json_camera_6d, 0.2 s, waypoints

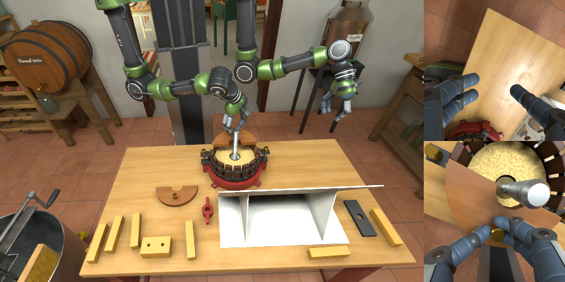R 93 -44 856, 3 78 63, -85 35 -39, 5, tips 0 -12 144, 12 8 146, -12 13 146. L 484 -109 848, 4 73 68, 36 63 -69, 40, tips 0 29 146, 12 -27 147, -12 -28 147. Base. Camera 730, -3 -73 -68
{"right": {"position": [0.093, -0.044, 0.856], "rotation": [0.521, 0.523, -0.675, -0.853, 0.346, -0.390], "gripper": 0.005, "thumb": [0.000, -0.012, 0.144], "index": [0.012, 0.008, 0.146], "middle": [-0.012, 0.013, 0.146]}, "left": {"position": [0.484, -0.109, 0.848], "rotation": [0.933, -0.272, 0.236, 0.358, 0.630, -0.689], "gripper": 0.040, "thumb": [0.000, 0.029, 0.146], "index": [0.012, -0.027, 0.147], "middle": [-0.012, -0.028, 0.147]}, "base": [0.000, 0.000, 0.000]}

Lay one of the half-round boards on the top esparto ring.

{"right": {"position": [0.094, -0.040, 0.857], "rotation": [0.539, 0.529, -0.655, -0.842, 0.320, -0.434], "gripper": 0.000, "thumb": [0.000, 0.003, 0.137], "index": [0.012, -0.002, 0.141], "middle": [-0.012, -0.003, 0.139]}, "left": {"position": [0.483, -0.109, 0.847], "rotation": [0.933, -0.272, 0.236, 0.358, 0.629, -0.690], "gripper": 0.040, "thumb": [0.000, 0.029, 0.146], "index": [0.012, -0.028, 0.147], "middle": [-0.012, -0.027, 0.147]}, "base": [0.000, 0.001, 0.000]}
